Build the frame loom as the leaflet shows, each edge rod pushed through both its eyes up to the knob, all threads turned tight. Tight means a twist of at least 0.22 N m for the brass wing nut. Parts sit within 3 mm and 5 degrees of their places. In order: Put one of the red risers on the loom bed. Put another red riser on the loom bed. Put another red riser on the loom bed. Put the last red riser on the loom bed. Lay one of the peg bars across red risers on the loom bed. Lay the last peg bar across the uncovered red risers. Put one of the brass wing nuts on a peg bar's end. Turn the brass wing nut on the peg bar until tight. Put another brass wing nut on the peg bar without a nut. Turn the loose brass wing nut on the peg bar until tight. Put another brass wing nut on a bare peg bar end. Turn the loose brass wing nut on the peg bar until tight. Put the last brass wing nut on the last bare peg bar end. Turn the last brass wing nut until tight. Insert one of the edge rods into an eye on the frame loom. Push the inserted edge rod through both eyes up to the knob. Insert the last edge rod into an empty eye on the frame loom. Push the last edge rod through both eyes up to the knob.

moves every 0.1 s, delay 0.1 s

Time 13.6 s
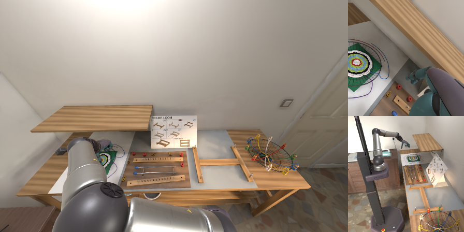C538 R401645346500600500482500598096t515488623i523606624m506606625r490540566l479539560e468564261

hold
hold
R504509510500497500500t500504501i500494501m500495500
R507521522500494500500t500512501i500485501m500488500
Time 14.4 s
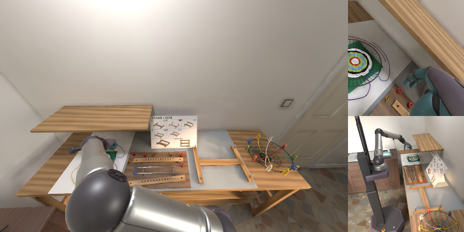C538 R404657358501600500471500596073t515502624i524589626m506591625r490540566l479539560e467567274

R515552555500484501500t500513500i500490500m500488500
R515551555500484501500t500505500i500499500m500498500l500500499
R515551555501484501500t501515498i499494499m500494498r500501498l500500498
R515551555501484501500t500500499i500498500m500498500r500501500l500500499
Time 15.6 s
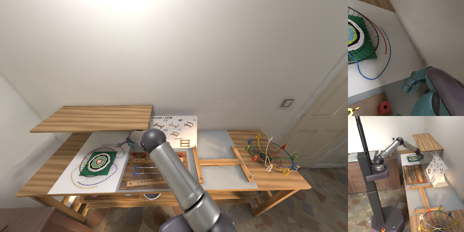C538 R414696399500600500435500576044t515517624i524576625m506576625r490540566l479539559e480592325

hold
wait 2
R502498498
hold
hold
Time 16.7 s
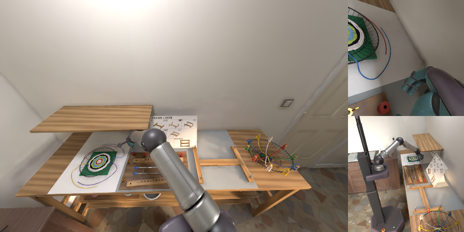C538 R414698399500600500435500576044t515517624i524576625m506576625r490540566l479539559e479595326

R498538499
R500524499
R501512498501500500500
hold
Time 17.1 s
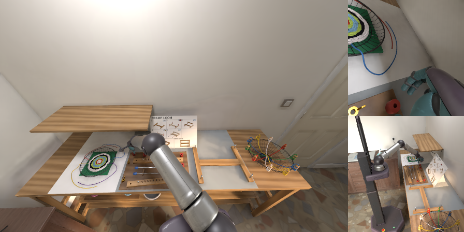C538 R413709399500600500435500576044t515517624i524576625m506576625r490540566l479539559e479602328

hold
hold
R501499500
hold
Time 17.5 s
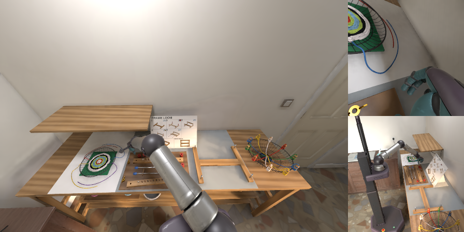C538 R413710399500600500435500576044t515517624i524576625m506576625r490540566l479539559e478602327

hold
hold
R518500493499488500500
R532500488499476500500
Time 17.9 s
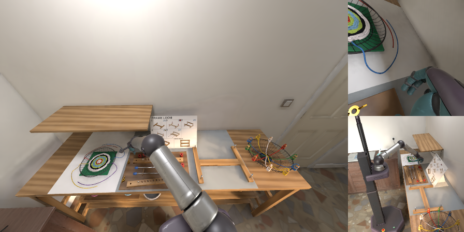C538 R414710399500600500433500574044t515517624i524576625m506577625r490540566l479539559e480602328

R542498485499468500500
R538495486500469501500
R525495489500478501500
hold
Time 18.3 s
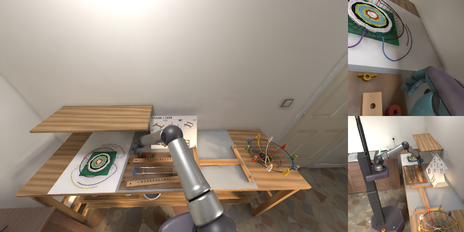C538 R425710394500600500413500549044t515517624i524576625m506576625r490540566l479539559e502600341

hold
R502499498
hold
hold
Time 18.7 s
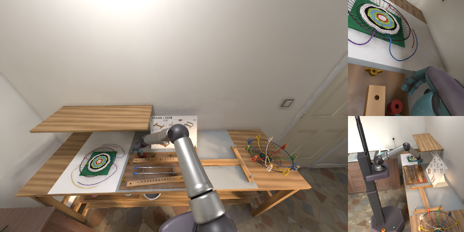C538 R426710394500600500411500546044t515517624i524576625m506577625r490540566l479539559e506601342

hold
R502509499
R503519499501501500500t500506500i500494500m500494500
R503525499t500512500i500488500m500488500
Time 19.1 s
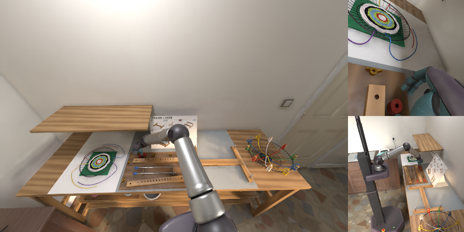C538 R427712394500600499411500546042t515518624i524575625m506575625r490540566l479539559e505603343

R502523499t500512500i500488500m500488500
R502515499t500511500i500488500m500488500
Rt501503499i500498499m500498499
Rt502510497i499496498m500497498r500500498l500500498
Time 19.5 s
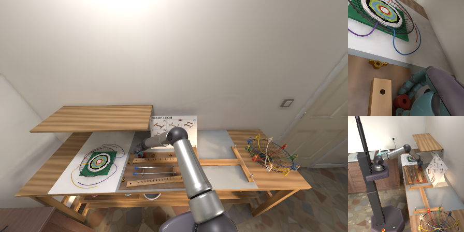C538 R427718394500600500411500547020t514528625i524564626m506562626r490540566l479539559e505607343

Rt503518494i498493497m500496497r500500497l501500497
Rt502519493i498490497m500493497
Rt502519494i498488497m500492497r500500497l501501497
R502489499r500500497
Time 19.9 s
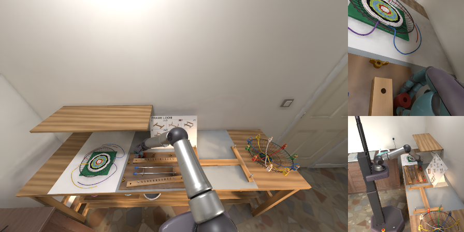C538 R427719394500600500411500546018t515531623i524565625m506563624r490540563l479539556e505607343

R504473499l500500498
R518461496r500500497l500500498
R541461491
R564470485r500501497l500501498
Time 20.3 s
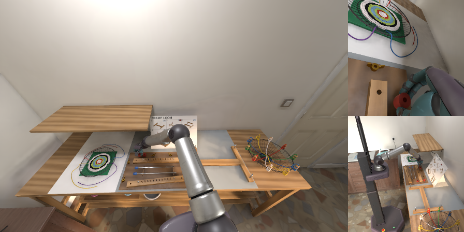C538 R432709393500600501411500547018t515531624i524565625m506562624r490540560l479540554e510598342

R579480482
R584486481
R584489480r499501498l500501499
R584490480
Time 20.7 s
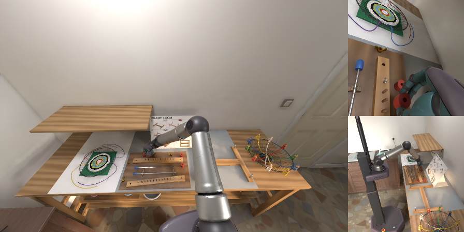C538 R457704387500600501412500547018t515531624i524565625m506562624r490541557l478541552e532587342

R585490480
R585490480
R585490480500501500500r500501499l500500499
R584491480
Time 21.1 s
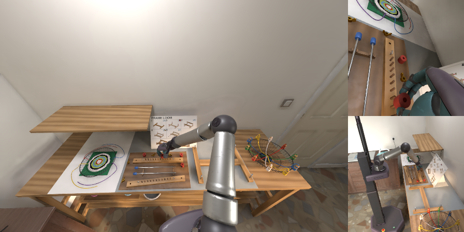C538 R484701381500600501412500547018t515531624i524565625m506562624r490542556l478542551e558584335

R585491480
R585491480
R585490480
R585491480499500500500
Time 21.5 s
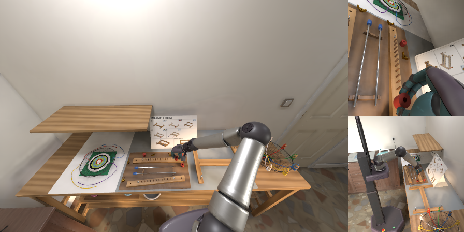C538 R511698375500600501412499547018t515531624i524565625m506562624r490543556l478542551e582584321

R584492480
R585494481
R584496480
R585497480500501500500
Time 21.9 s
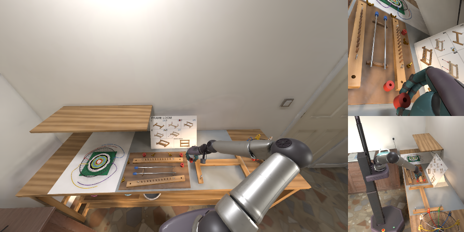C538 R539695369500600501412500547018t515531624i524565625m506562624r490543556l478542551e600587301

R584498480
R584499480
R584499480
R584499480
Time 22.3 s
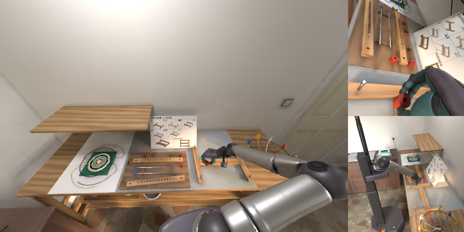C538 R566695362500600501412499548018t515531624i524565625m506562624r490543556l478542551e610592283

R584499480
R584499480
R584499480
R584499480
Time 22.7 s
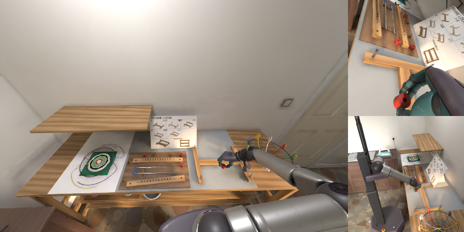C538 R594695356499600501412499548018t515531624i524565625m506562624r490543556l478542551e614597271

R584499481
R582499481i498487496m500494498
R580499481
R571499482499501499500
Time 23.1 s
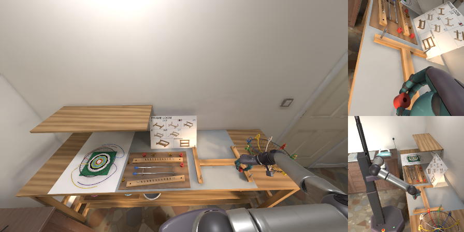C538 R621695350499600501412499548018t515531624i524565625m506563625r490543556l478542551e616603268

R558499486
R539499491
R520499495500500500500
hold
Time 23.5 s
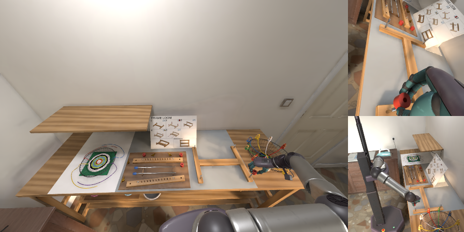C538 R637695346500600500413500549018t515531624i524565625m506563625r490543556l478542551e616608270

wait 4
R498500500
hold
R497500500
R498500500
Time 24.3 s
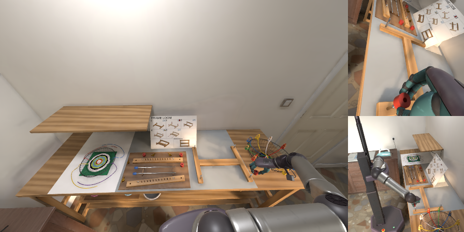C538 R637695346500600500413499549018t515531624i524565625m506563625r490543556l478542551e616608271

hold
hold
R500498505500500501500
R501496509499500502500
R501496510
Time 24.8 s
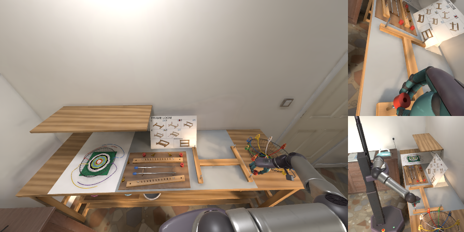C538 R637695347499600500413499549018t515531624i524565625m506563625r490543556l478542551e616609272

hold
R499499502500500501500
hold
hold
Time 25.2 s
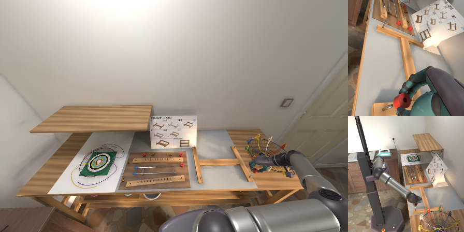C538 R637694349497600499413498549018t515531624i524565625m506563625r490543556l478542551e616610274

hold
R499510499
R499520498
R499526498
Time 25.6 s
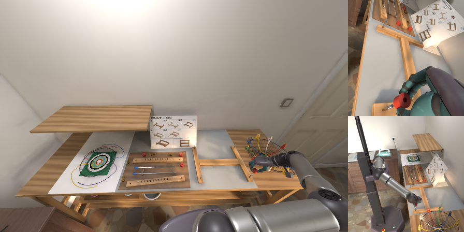C538 R637697349497600500413497549018t515531624i524565625m506563625r490543556l478542551e616611274

R499524499
R499519499
R499516499
R500512499
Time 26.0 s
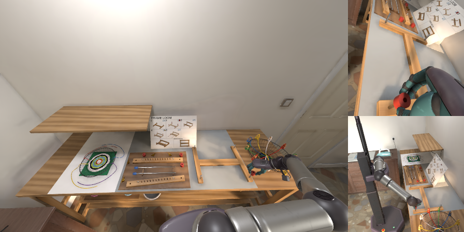C538 R637704349497600499413497549018t515531624i524565625m506563625r490543556l478542551e617616276

R500508500
R499505500
R497502499
R498501500
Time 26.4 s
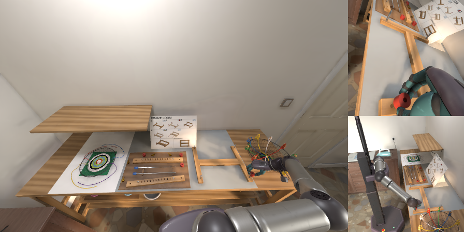C538 R637706349497600500413497549018t514531624i524565625m506563625r490543556l478542551e617617276

hold
R500501499
R500501498
R499506498
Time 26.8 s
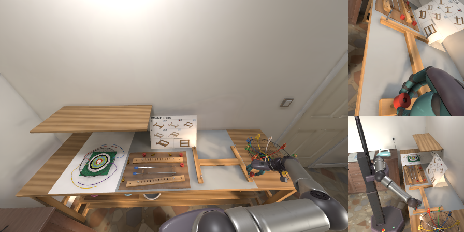C538 R637707349497600500413498549018t514531624i524565625m506563625r490543556l478542551e617618276

R499511499
R499517500e500516501
R499520500t503513496i499490497m499495499e501520503
R499518499t501505499i500497499m500498500e501515503
